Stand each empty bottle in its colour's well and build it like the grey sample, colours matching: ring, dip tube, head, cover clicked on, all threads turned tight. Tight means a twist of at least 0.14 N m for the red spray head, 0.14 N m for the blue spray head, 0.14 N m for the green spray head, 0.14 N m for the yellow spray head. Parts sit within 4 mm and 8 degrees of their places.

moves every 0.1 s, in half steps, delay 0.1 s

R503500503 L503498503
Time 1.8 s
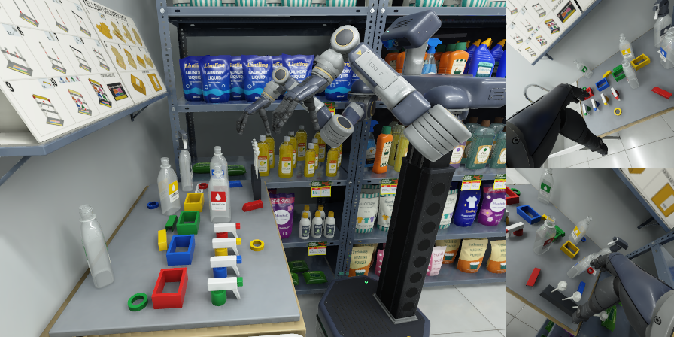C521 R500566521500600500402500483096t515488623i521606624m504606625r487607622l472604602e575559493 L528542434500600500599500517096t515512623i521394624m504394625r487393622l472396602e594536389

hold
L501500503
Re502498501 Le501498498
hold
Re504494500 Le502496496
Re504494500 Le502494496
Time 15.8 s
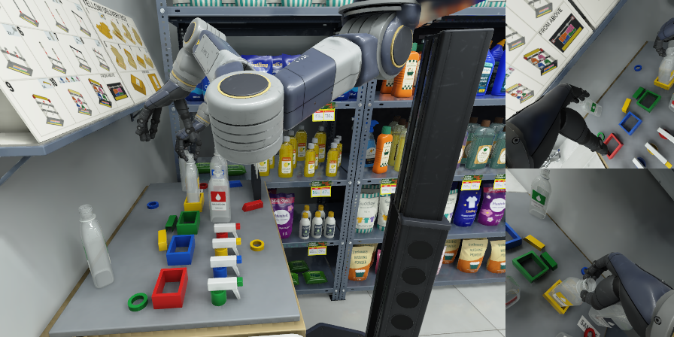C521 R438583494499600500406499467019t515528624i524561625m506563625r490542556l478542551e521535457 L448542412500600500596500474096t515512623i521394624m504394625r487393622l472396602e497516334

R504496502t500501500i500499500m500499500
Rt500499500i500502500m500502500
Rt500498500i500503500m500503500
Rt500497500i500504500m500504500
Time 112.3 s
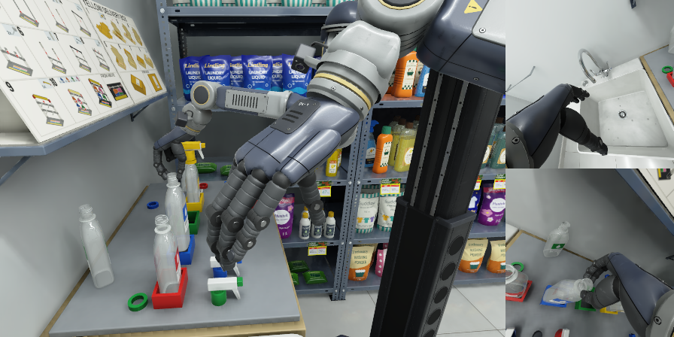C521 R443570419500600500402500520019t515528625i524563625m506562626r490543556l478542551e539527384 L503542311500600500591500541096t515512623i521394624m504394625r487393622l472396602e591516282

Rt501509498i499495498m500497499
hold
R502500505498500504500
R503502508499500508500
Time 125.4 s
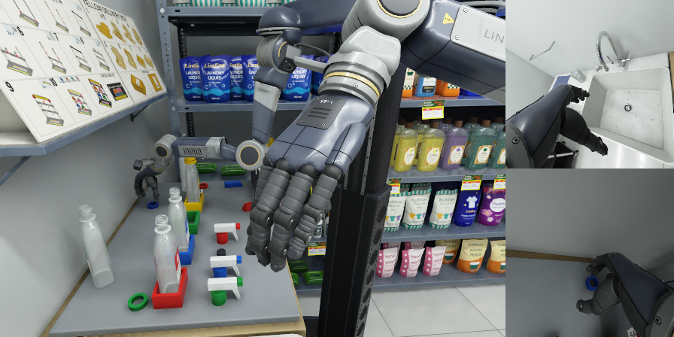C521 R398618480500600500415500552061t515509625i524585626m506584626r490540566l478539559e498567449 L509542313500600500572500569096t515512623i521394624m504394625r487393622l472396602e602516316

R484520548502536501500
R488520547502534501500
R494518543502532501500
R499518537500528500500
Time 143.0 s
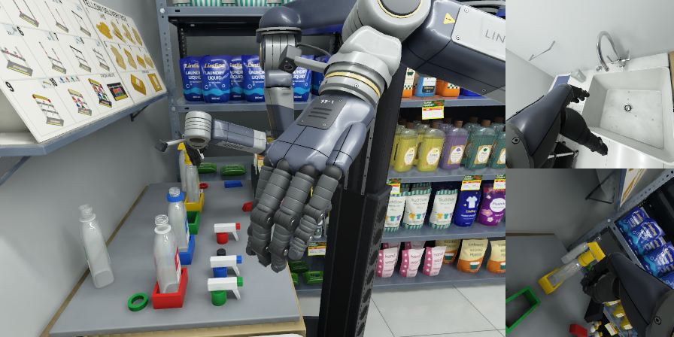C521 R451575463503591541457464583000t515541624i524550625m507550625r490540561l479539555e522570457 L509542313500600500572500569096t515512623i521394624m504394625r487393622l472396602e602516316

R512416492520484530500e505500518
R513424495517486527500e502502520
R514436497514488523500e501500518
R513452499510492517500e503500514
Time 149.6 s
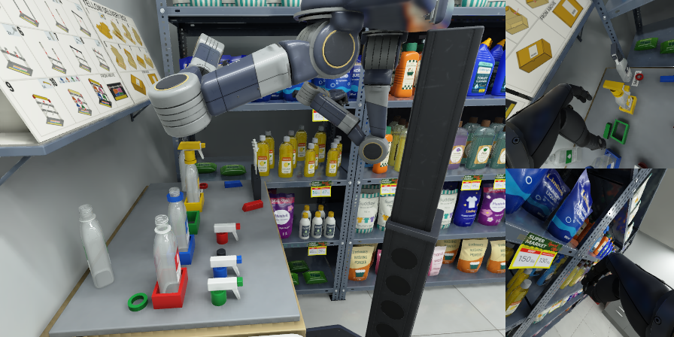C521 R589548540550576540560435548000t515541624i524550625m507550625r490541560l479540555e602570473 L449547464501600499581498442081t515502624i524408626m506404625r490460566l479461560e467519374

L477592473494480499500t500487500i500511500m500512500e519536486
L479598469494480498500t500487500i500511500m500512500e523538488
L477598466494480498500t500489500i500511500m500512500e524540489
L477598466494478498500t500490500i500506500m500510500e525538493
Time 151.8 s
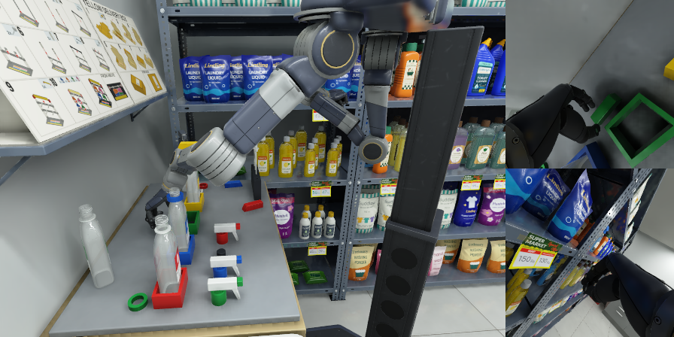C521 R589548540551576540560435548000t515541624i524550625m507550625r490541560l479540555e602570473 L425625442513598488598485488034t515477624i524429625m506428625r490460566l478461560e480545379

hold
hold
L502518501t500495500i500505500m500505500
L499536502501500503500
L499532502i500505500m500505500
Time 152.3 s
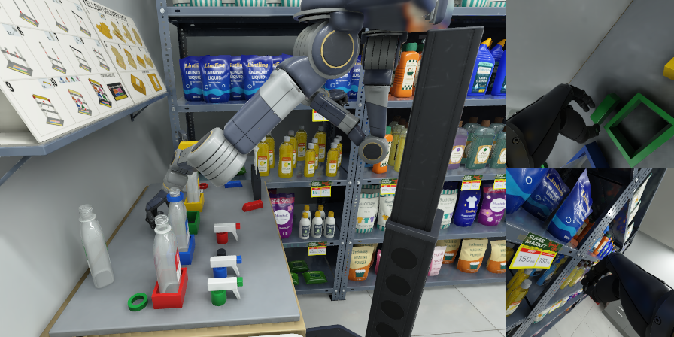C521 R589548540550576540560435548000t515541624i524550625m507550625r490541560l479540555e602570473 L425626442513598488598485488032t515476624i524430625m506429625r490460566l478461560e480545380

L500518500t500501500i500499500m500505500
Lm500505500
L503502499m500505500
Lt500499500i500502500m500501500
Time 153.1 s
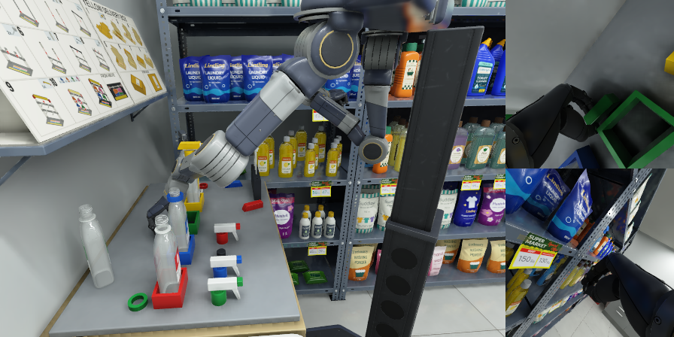C521 R589548540550576540560435548000t515541624i524550625m507550625r490541560l479540555e602570473 L425631443512599488598486488024t515474624i524434625m506437625r490460565l479461558e481547382

L503476499t501493498i499504499r500500497l500500498
L504452500500498500500m500504498r500500497l500500498e489484484
L514426504t501492498i499505499m500505498r500500497l501499498e486478477
L523410508r500500497l501499498e490478474
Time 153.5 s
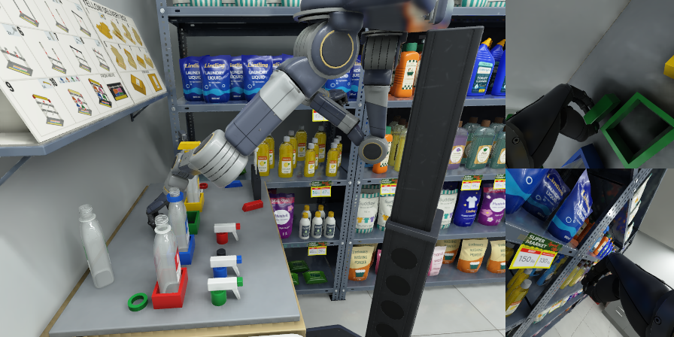C521 R588548540551576540560435548000t515541624i524550625m507550625r490541560l479540555e602570473 L425626443512599488598487489023t515473624i524434625m506437625r490460561l479461555e481545380

L534402512500498500500t501491498l500499498e490480478
L544400519t501490498i500505499m500505499r500499498l500500498e488480486
L556408526t501489497i500506498m500506498r500499498l500499498e487484499
L564416534499498497500e486488512
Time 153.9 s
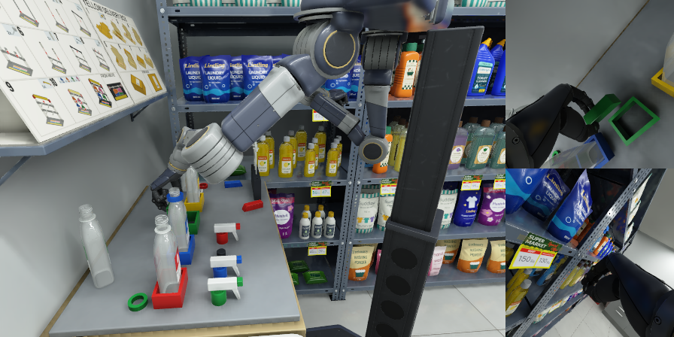C521 R589548540551576540560435548000t515541624i524550625m507550625r490541560l479540555e602570473 L432606446512599489599487490022t515473624i523435625m506437625r490460558l479460553e479541374

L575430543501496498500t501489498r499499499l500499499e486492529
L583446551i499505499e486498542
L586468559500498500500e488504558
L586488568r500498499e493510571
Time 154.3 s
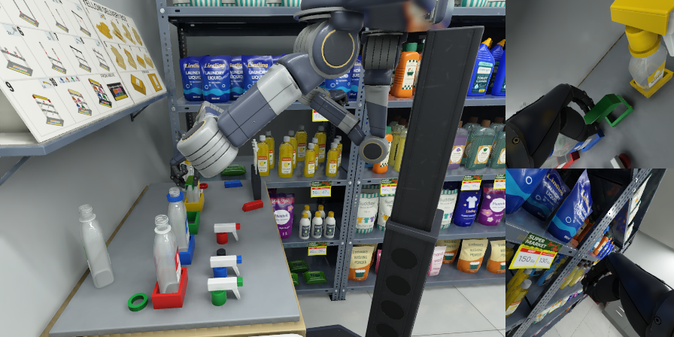C521 R588548540550576540560435548000t515541624i524550625m507550625r490541560l479540555e602570472 L447591454512599489599487491022t515473624i524435625m507437625r490459557l478458551e476539379

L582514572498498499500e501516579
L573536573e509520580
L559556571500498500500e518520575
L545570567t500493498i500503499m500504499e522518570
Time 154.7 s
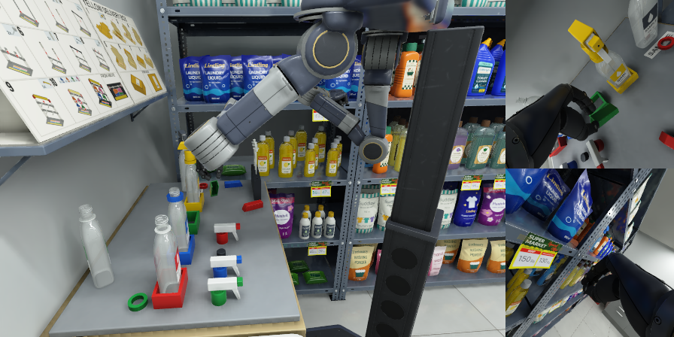C521 R589548541550576540560435548000t515541624i524550625m507550625r490541560l479540555e602570473 L464593470513599489599487493012t516466623i523439624m506441624r490457556l478458551e476543395

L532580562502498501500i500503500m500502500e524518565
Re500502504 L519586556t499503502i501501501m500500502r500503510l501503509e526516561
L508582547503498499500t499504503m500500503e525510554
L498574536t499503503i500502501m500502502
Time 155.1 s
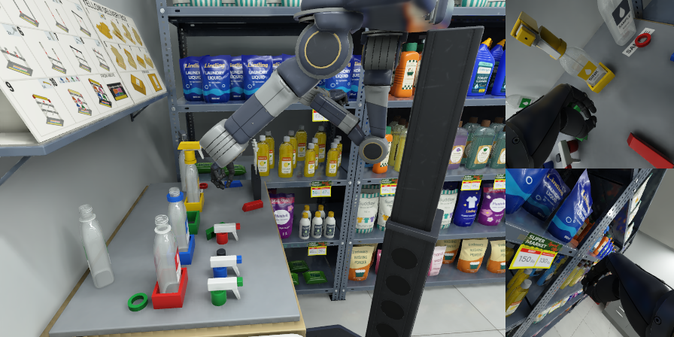C521 R589548541550576540560435548000t515541624i524550625m507550625r490541560l479540555e602570473 L472610484513599489599487494003t516461622i523442624m506444623r490458558l479460553e482546410

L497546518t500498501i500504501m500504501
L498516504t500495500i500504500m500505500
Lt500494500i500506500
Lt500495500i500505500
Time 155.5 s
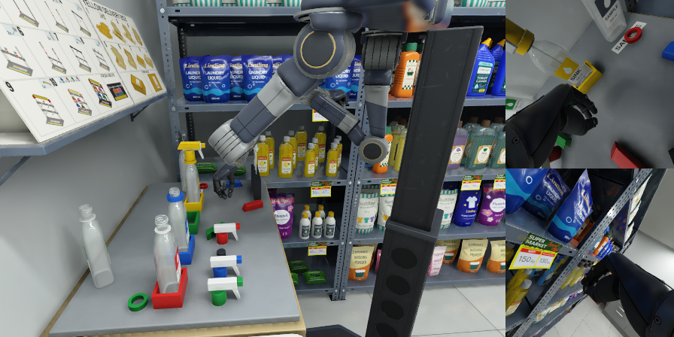C521 R589548541550576540560435548000t515541624i524550625m507550625r490541560l479540555e602570472 L472621489513599490599486495002t515462625i524444626m506447626r490460566l479461560e485548416

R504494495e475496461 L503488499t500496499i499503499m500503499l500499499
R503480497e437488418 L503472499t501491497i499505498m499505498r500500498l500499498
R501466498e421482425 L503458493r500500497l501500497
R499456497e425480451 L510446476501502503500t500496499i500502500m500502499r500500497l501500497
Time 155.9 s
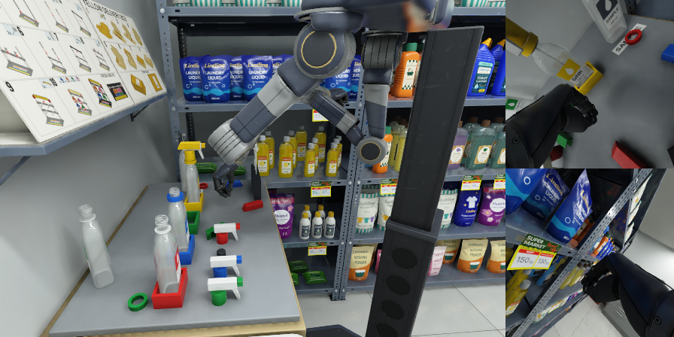C521 R589547541550577540560436548000t515541624i524550625m507550625r490541560l479540555e595569464 L472618489513599490599486495000t515458624i523449625m506450626r490460565l479461559e484547416

R501454498e436482470 L518444458504502506500r500500497
R503462499 L522452433508502508500i499502499l500499498
R505472498 L524456419507504509500t500497499r500499499
L523454416507506509500l500499500e499506410
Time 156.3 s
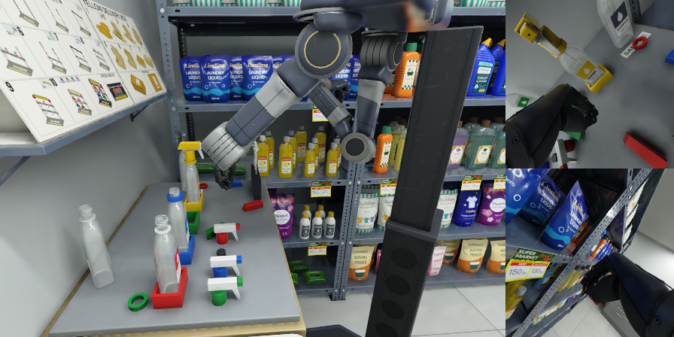C521 R589538541550577540560436548000t515541624i524550625m507550625r490541560l479540555e581565456 L474607481509599493599490493000t515458625i524449626m506450626r490460562l479460556e482548405

L520452424507504509500t500496499l500500501e497496420
L517454435506502507500e497492436
L515460450504502506500
L513472464502502505500
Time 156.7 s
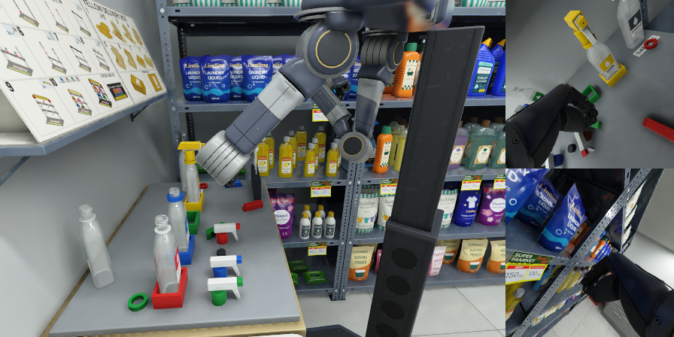C521 R589536540550576540560435548000t515541624i524550625m507550625r490541560l479540555e580564456 L478597465502600499599498490000t515458625i524449625m507450626r490459562l479460556e482548387

L512484477501502503500
L509494489
L504498495
hold
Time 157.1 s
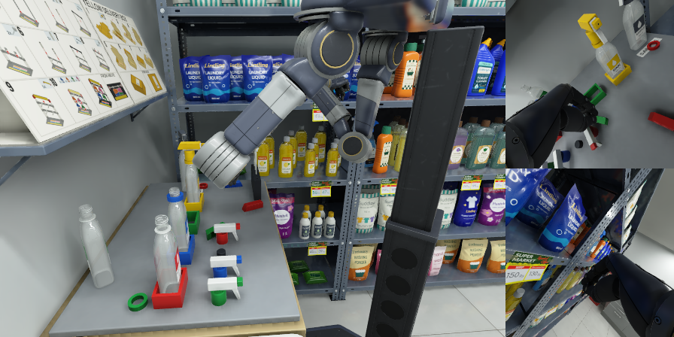C521 R589536540550576540560435548000t515541624i524550625m507550625r490541560l479540555e579564456 L480593459500600500599500488000t515458625i524449625m507450626r490459562l479460556e482547382

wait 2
R497502501499498502500
R488508503496494505500
R471516507492490508500e489498504
R454522511489484510500e485498509
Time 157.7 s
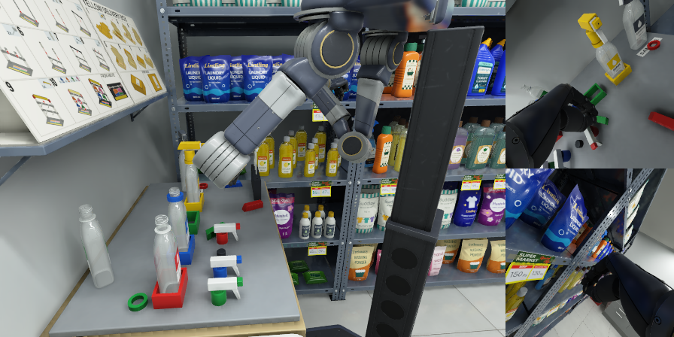C521 R587537541548578540560437550000t515541624i524550625m507550625r490541560l479540555e579564455 L480593459500600500599500489000t515458625i524449625m507450626r490459562l479460556e482547382

R440528513486478513500e481496509
R422532514482472516500e476494509
R405532514479468517500e472494514
R391528510479462519500e468492519
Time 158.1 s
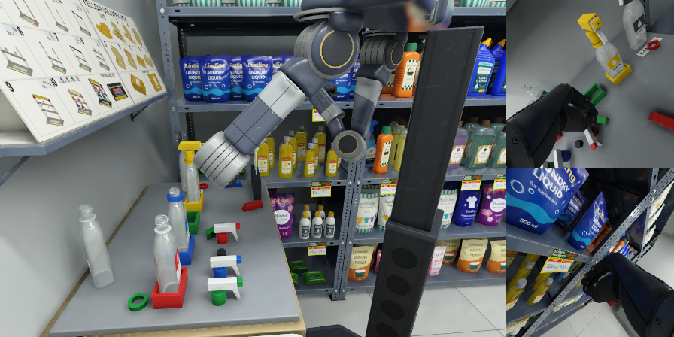C521 R573543544534586538556449565000t515541624i524550625m507550625r490541560l479540555e575563457 L480593459500600500599500489000t515458625i524449625m507450626r490459562l479460556e482547382

R378524506480456522500e466492523
R367516500480452522500e465492526
R360506492481450520500e462490534
R356496486481446518500e463488541
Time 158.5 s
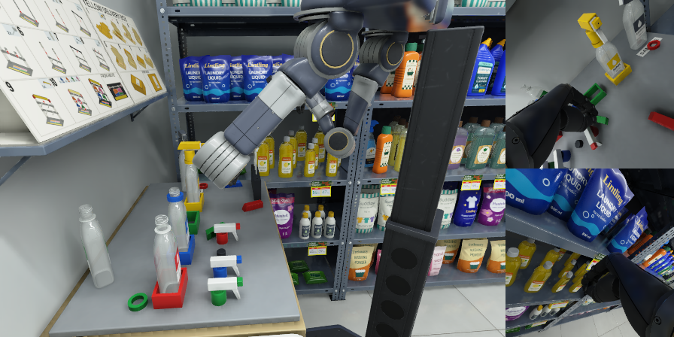C521 R545549545510595531538468587000t515541624i524550625m507550625r490541560l479540555e568562462 L480593459500600500599500489000t515458625i524449625m507450626r490459562l479460556e482547382

R356488480484444517500e465488546
R363482474487442514500e468488549
R372478469491442511500e471488553
R385476464492442508500e475486559
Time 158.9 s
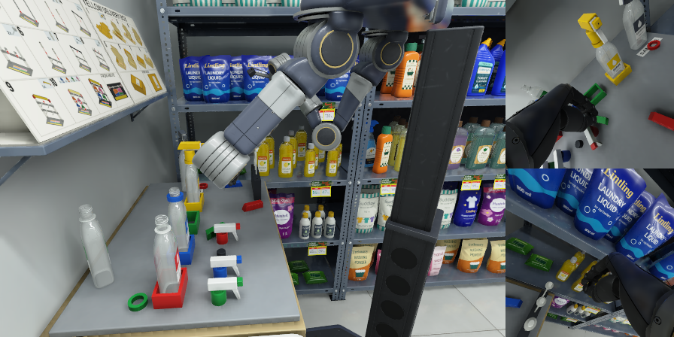C521 R513547541490598518502482598000t515541624i524550625m507550625r490541560l479540555e560559472 L480593459500600500599500489000t515458625i524449625m507450626r490459562l479460556e482547381

R399478461494444504500e480486561
R414484463496448498500e484484563
R430490465498450495500e488484562
R446498468497454492500e494484560
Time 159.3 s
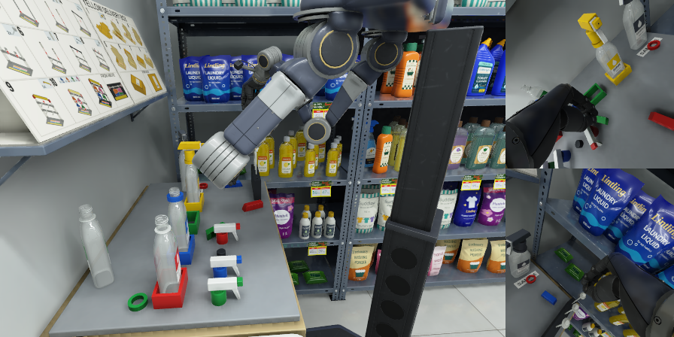C521 R489543532483598508462486592000t515541624i524550625m507550625r490541560l479540555e555556485 L480593459500600500599500489000t515458625i524449625m507450626r490459562l479460556e482547381

R460506472498460490500e497486558
R471510477498466488500e501486553
R482514481498470488500e504486547
R488516486498474488500e506488542
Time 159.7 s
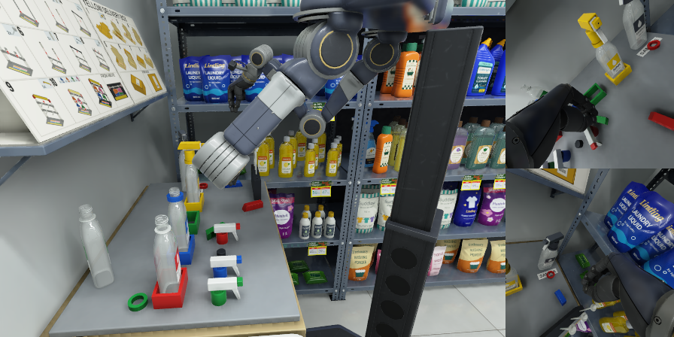C521 R479544526490599503435491576000t515541624i524550625m507550625r490541560l479540555e554552497 L480593459500600500599500489000t515458625i524449625m507450626r490459562l479460556e482547381

R495516491498480490500e505490535
R500512496497486492500e503492528
R502510496499490493500e503492519
R502506496500494496500e502496510
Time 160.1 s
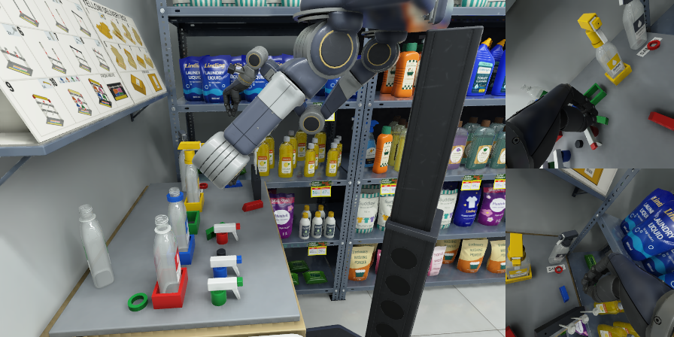C521 R477547524498600500424498565000t515541624i524550625m507550625r490541560l479540555e555550505 L480593459500600500599500489000t515458625i524449625m507450626r490459562l479460556e482547381

hold
hold
hold
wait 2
B500500503
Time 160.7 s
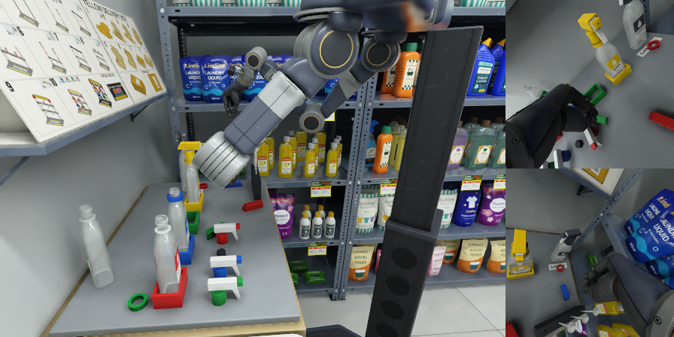C521 R477548524500600500422500563000t515541624i524550625m507550625r490541560l479540555e555550506 L480593459500600500599500489000t515458625i524449625m507450626r490459562l479460556e482547381

B500500512
B499500525
B499500537
B499500548
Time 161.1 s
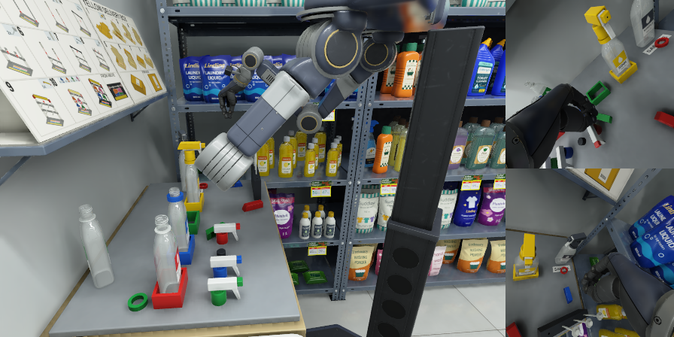C521 R472548519500600500419500559000t515541624i524550625m507550625r490541560l479540555e552550505 L479593454500600500600500494000t515458625i524449625m507450626r490459562l479460556e484547378

B499500557
B499500565
B499500570
B499501574
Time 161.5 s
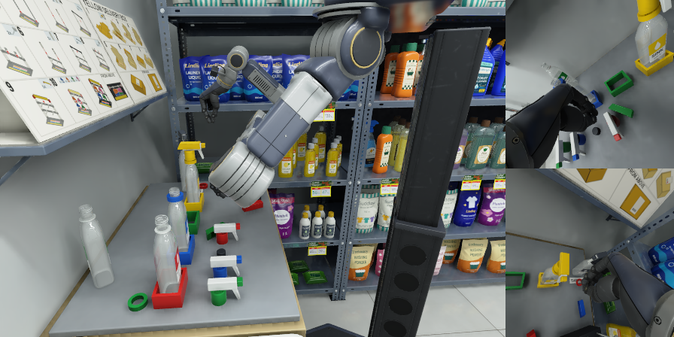C521 R457548496500600500410500543000t515541624i524550625m507550625r490541560l479540555e540550498 L475593434500600500599500512000t515458625i524449625m507450626r490459562l479460556e493547361

B498501576
R504498500 B498500576
B498500574
L504498502 B499500569
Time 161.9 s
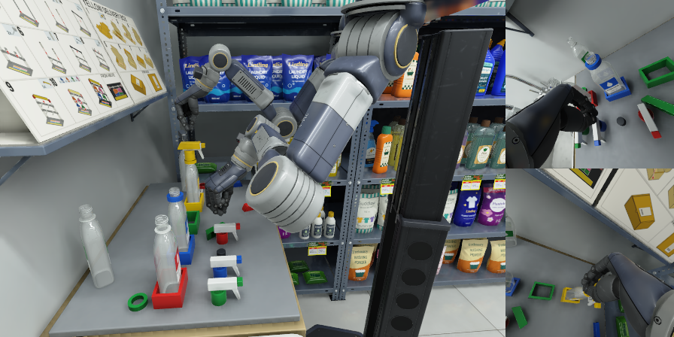C521 R445548465500600500402500521000t515541624i524550625m507550625r490541560l479540555e525550486 L476593408500600500594500534000t515458625i524449625m507450626r490459562l479460556e511547342

B499500563
B499500555
B499500545
B499500534
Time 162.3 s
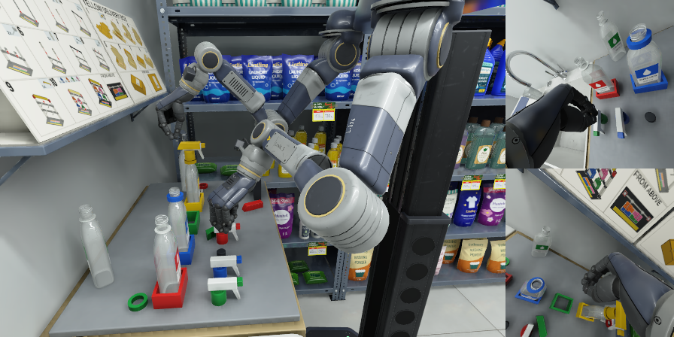C521 R440548439500600500400500503000t515541624i524550625m507550625r490541560l479540555e514550473 L482593389500600500586500551000t515458625i524449625m507450626r490459562l479460556e528547329

B500500522
B500500510
hold
hold
